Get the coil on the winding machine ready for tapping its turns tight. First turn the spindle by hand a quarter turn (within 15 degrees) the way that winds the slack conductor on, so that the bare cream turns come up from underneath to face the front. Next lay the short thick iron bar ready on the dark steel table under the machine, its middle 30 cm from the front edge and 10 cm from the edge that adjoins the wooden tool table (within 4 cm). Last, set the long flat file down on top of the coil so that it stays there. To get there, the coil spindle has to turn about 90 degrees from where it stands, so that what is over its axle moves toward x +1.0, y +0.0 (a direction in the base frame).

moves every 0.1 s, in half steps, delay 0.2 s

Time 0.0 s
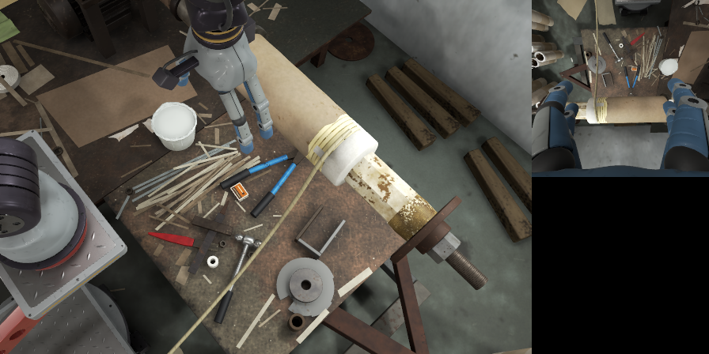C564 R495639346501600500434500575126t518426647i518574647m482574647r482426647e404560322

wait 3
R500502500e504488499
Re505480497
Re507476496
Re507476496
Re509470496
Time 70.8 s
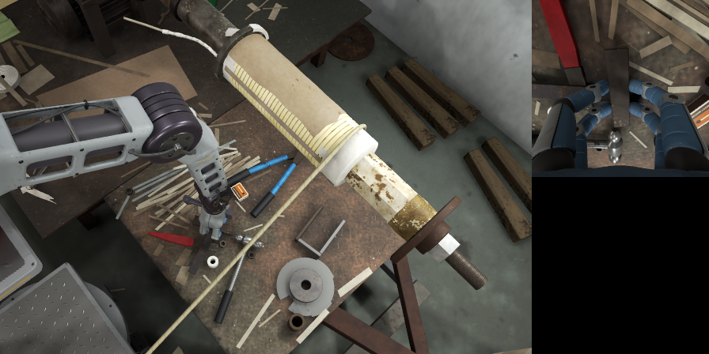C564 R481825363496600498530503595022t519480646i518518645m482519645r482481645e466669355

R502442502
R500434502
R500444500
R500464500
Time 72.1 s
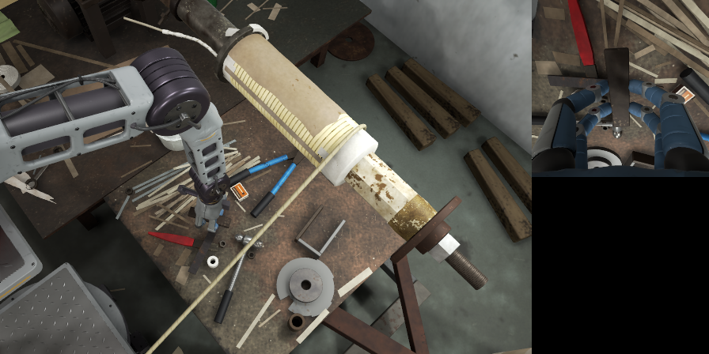C564 R478808364496600497530504595022t519480646i518517645m482519645r482481645e470652360

R413482559500516498500
R411490559500518498500
R411494559500518498500
R411498559502518498500
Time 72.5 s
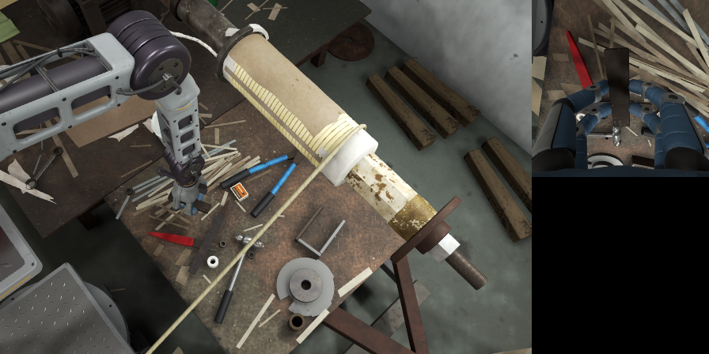C564 R462804375497600497538504593022t519480646i518517645m482519645r482481645e460646375

R411500561502518498500
R411500559502518500500
R411498561502520500500
R411498559502520500500
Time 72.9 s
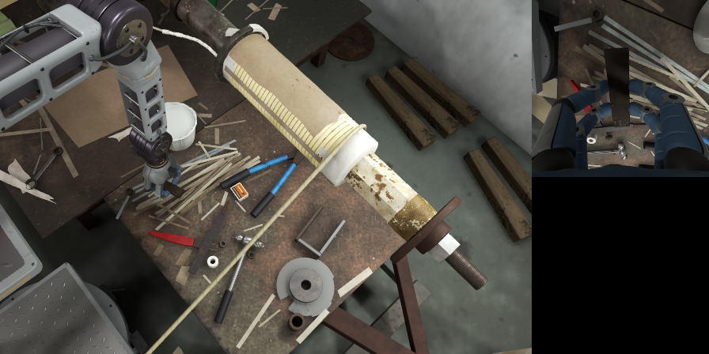C564 R443803388499600498550502587022t519480646i518517645m482519645r482481645e443646390

R411498561502518498500
R411498559502518500500
R409498559502518500500
R413508559500518500500
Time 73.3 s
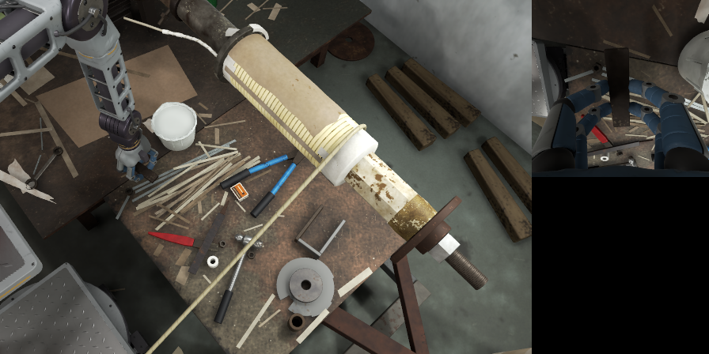C564 R424803401500600499562501579022t519480646i518517645m482519645r482481645e422646400

R416524556500518500500
R428548547502514500500
R445572537502510500500
R465580526
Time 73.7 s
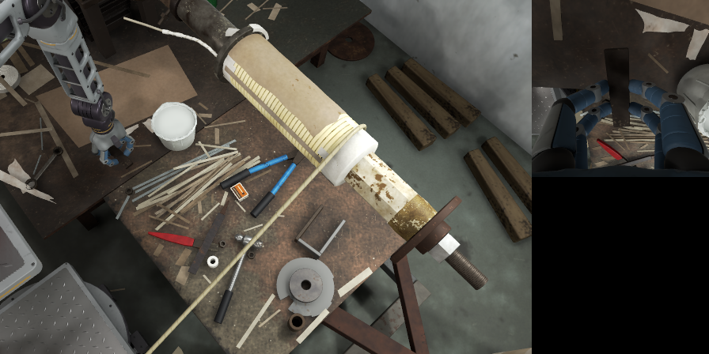C564 R405806413500600499572501570022t519480646i518517645m482519645r482481645e403649405

R483570514500502500500
R495552505
R500536500
R500522500t500511497i500484494m500485495r500515495
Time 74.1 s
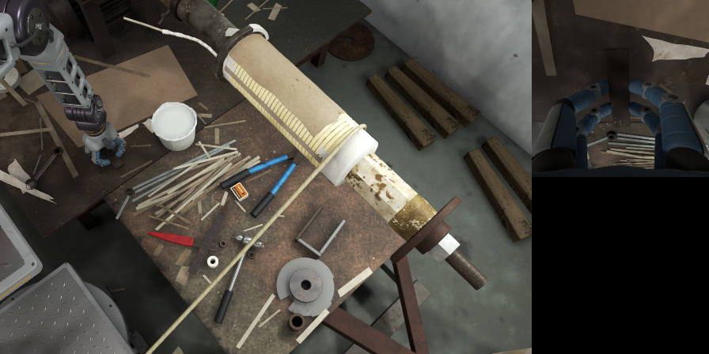C564 R396821419500600499575500566022t519480646i518517645m482519645r482481645e394665402

R500510500t500501500i500499500m500499500r500501500
Rt500499500i500501500m500501500r500499500
hold
Rt500500499r500500499
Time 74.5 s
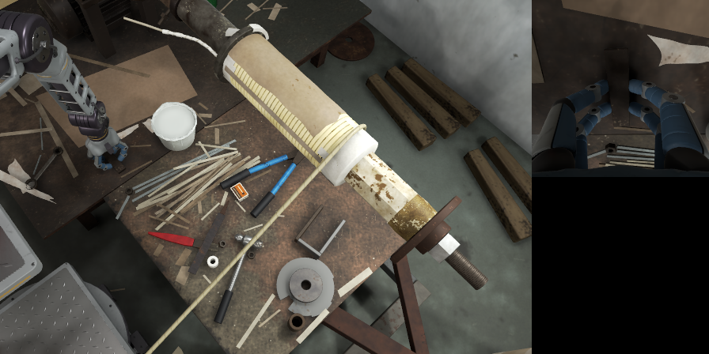C564 R396827419500600500575500566023t519479646i518518646m482519645r482480646e393672399

Rt500500499i500501500m500501500
Rt500497500i500503500m500503500r500497500
Rt500497500r500497500
Rr500498500
Ri500504500m500502500r500498500
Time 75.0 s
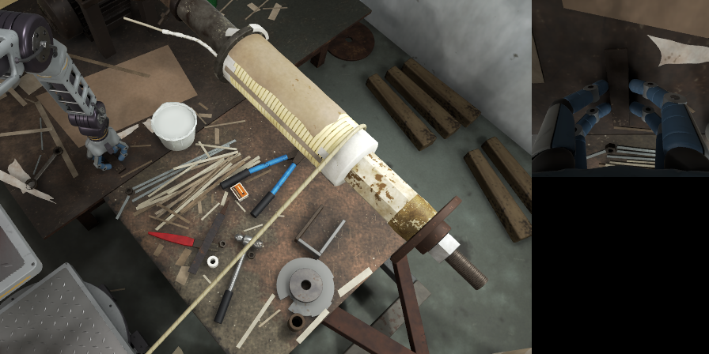C564 R396827419500600500575500566028t519476646i518520646m482522646r482478646e393671399

Rm500503501r500498501
Rt500500501i500504501
Rt500499501
Rm500501500r500499500
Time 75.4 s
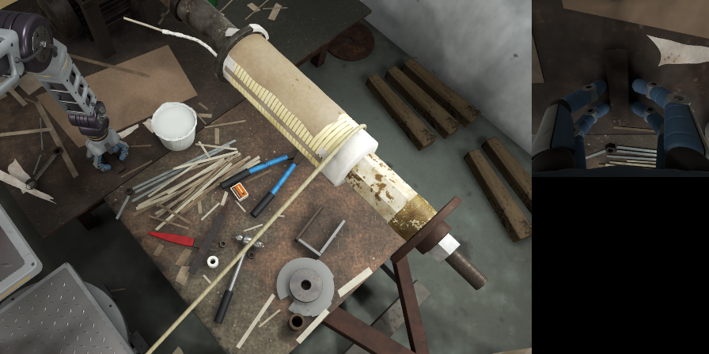C564 R396827419500600500575500566035t519474646i518525646m482525646r482474646e393671399

Rm500501500
R500492500t500497500i500505500m500504500r500497500
R500478500t500496500i500507500m500505500r500496500
R500456500i500505500
R502432498500502500500i500502500
R514416491500508500500
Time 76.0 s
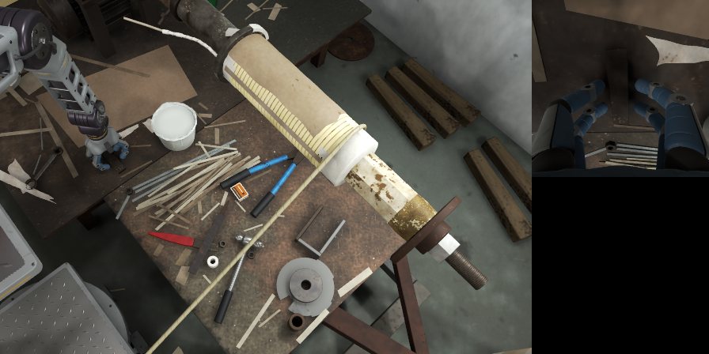C564 R396825419500600500575500566043t519471647i518530647m482529647r482471647e394669400

R532412478500516500500i500499500
R553426463498526500500
R571450449498532500500
R585476440498536500500
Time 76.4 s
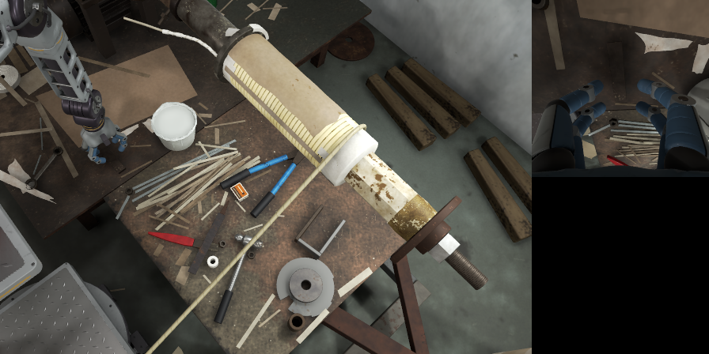C564 R400808417500600501579500562046t519469647i518531647m482531647r482469647e397652406

R589492439498536500500
R589500439498536500500
R588500437498536500500
R590500437498538500500
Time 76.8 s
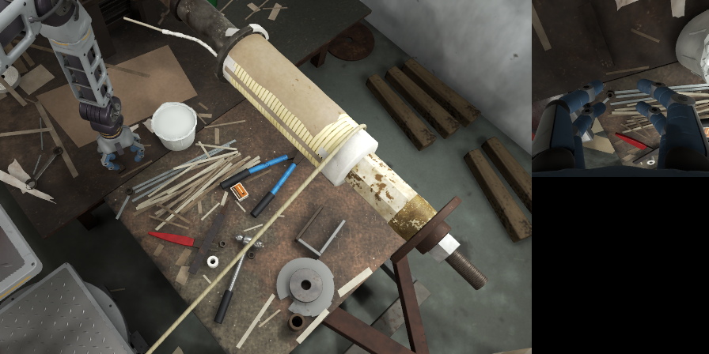C564 R416802405500600500592500540046t519469647i518531647m482531647r482469647e415644403

R591500439498538500500
R589500439498536500500
R589500439500536500500
R589500439500536498500
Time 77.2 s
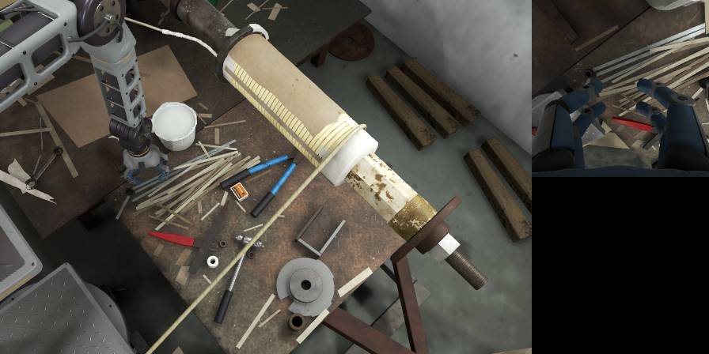C564 R436802392499600499599501514046t519469647i518531647m482531647r482469647e436644394

R589500439498536498500
R589502439498536500500
R591506439500536500500
R587508441500532500500
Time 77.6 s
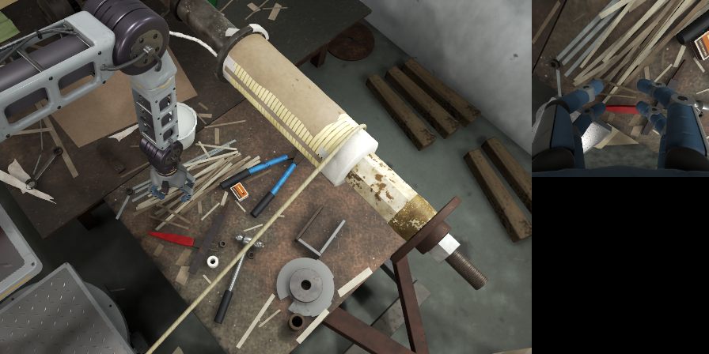C564 R455802379498600498599501487046t519469647i518531647m482531647r482469647e455644380

R582510445500526500500
R568512454500516500500
R550510466500508500500
R531506481
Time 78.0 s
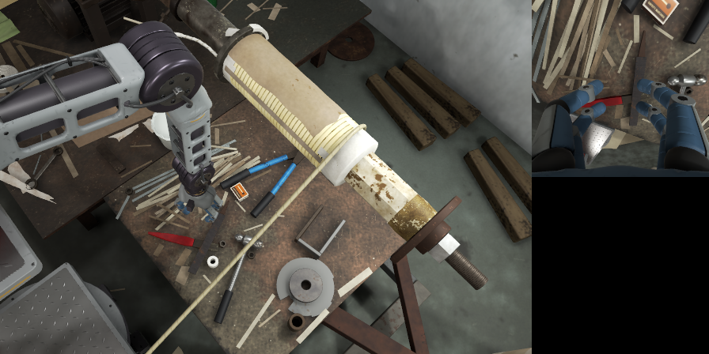C564 R473803366498600498594502465046t519469647i518531647m482531647r482469647e469646364

R514502491
hold
hold
hold
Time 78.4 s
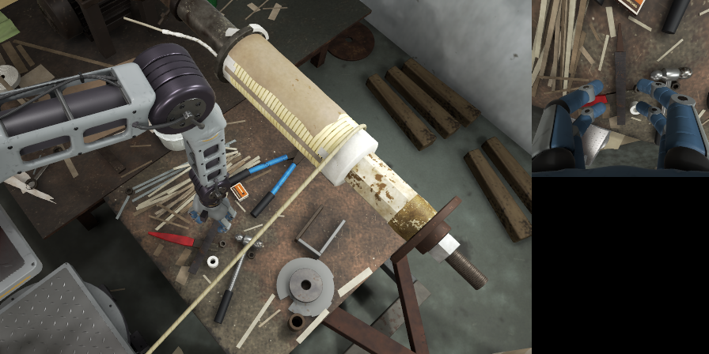C564 R481805361498600499592502461046t519469647i518531647m482531647r482469647e473647357

R498522500t500504500i500496500m500497500r500503500
R498546500t500505500i500495500m500495500r500505500
R498568500500502500500
R500578502t500503499i500496499m500496499r500504499
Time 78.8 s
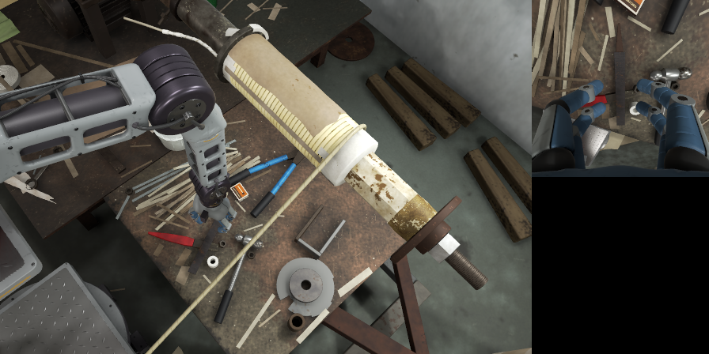C564 R481806361498600499592502461044t519470647i518530647m482531647r482470647e473649357

R498572500t500507498i500491498m500491498r500509498
R500556500t500501500i500499500m500499500r500501500
R500540500t500498501i500502501r500498501
R500528500
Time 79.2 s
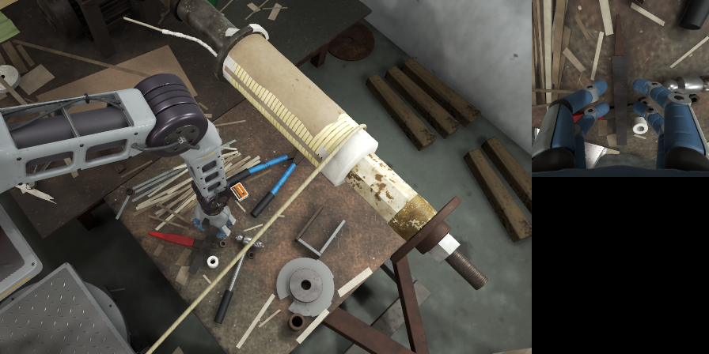C564 R480821361497600498592502461032t519476646i518524646m482524646r482476646e469665355

R500514500
hold
Rt500504500i500498501m500497500r500504500
Rt500505500i500497501m500496500r500505500
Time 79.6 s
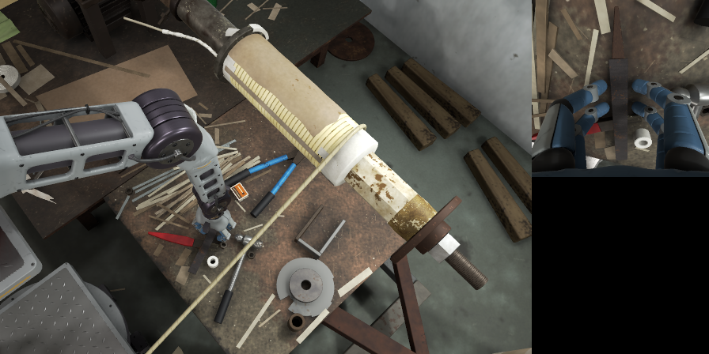C564 R480827361498600499592501460034t519474647i518524646m482525646r482475647e466671353

Rt500505500r500505500
Rt500505500i500496501m500496501r500505500
R498504500t500505500m500496501r500505500
Rt500506500i500496500m500495500r500505500
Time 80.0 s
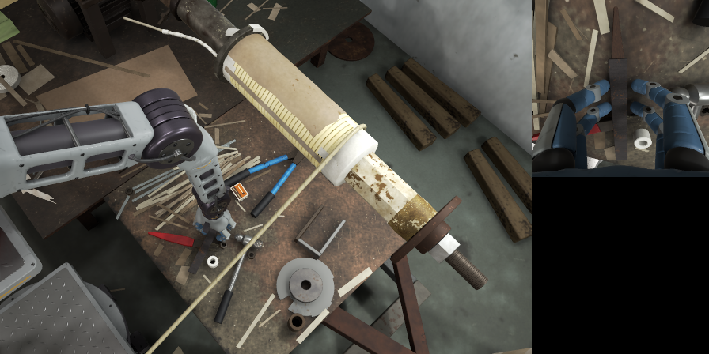C564 R481827361498600499592501460028t519479647i518523646m482522646r482479647e467671353

R498504498498500502500t500505500i500495500m500494500r500500499
Rt500501499i500499500m500498499r500502499
Rt500505498i500492498m500492497r500509497
Rt500509496i500487496m500486494r500516495
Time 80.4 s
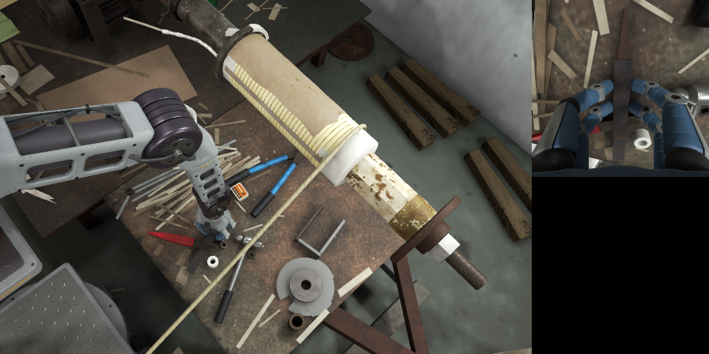C564 R481827361498600499592501460022t519484647i518522646m482519647r482481647e467671353

Rt500512495i500483494m500482493r500519493
hold
R498496500r500517494
R498484500i500484495
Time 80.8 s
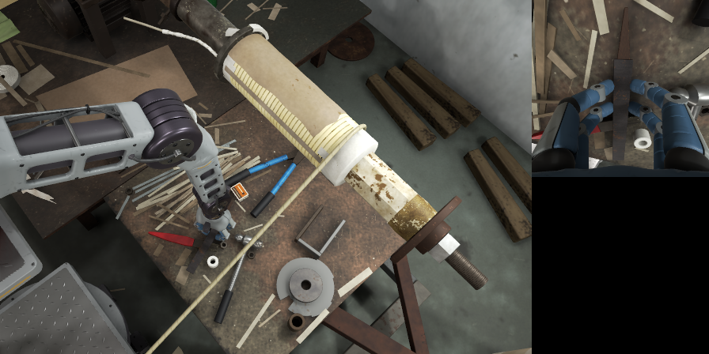C564 R481827361498600499592501460019t519485646i518521646m482518646r482483646e466671353

R498464500
R500444500r500517493
R502436500
R500444500
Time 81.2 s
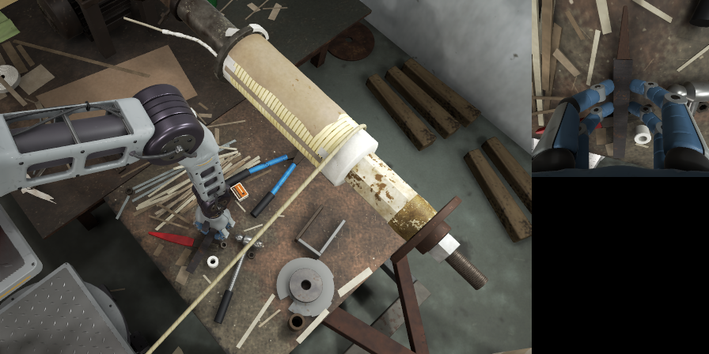C564 R480824361498600499592502460019t519485646i518520646m482518646r482483647e468667354

R498464500
R500484500
hold
hold
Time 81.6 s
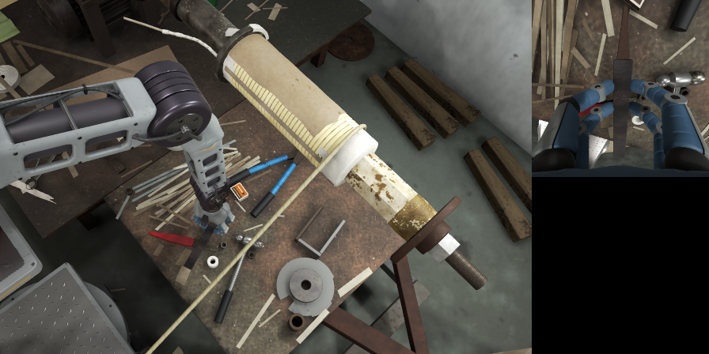C564 R480813361498600499592501460019t519485646i518520646m482518646r482483647e471656356

hold
R500476500
R500448500
R500418502500494500500
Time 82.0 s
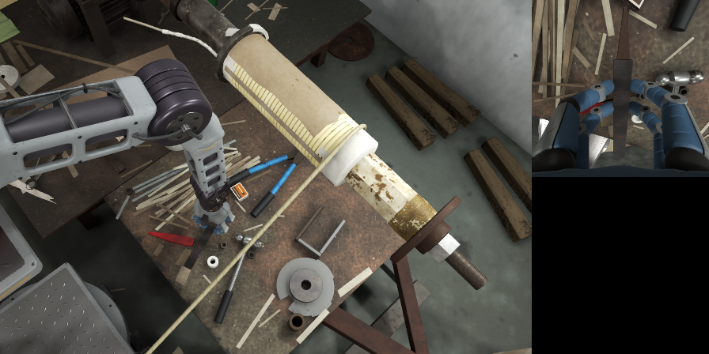C564 R480812361498600498592502460019t519485646i518520646m482518646r482483647e471655356

R500402500500486500500
R500392500500476502500
R500390500500468502500
R502390502500462500500
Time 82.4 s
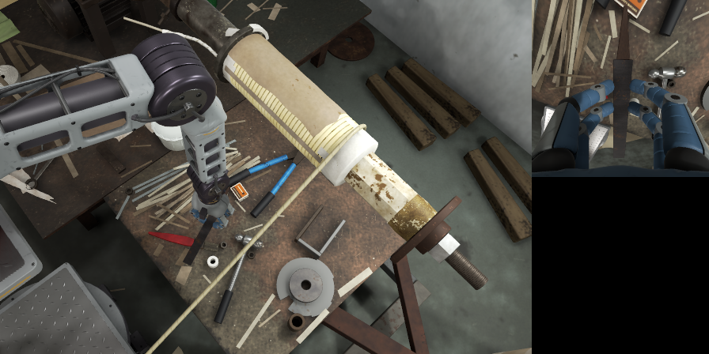C564 R480797361498600499594501465019t519485646i518520646m482518647r482483647e474640358

R503392503500462500500
R503394503500462500500
R503394503500462500500
R505394505500462502500
